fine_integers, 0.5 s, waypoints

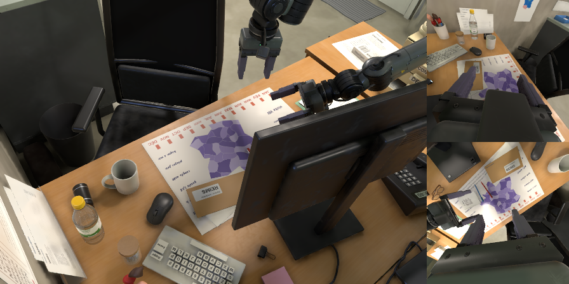R 473 -35 1146, 0 0 -100, 82 -57 0, 60. L 391 21 1003, 76 -50 -41, -55 -84 0, 94. Base. Camera 1054 418 1765, -44 -43 -79, -76 65 7
47337,-3456,114571,27818,14572,48,6000,39079,2074,100303,23055,-6917,14953,9400,0,0,0

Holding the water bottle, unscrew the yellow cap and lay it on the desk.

47378,-3530,114603,27823,14570,47,6000,39089,1975,100303,23058,-6920,14955,9400,12378,-6862,754
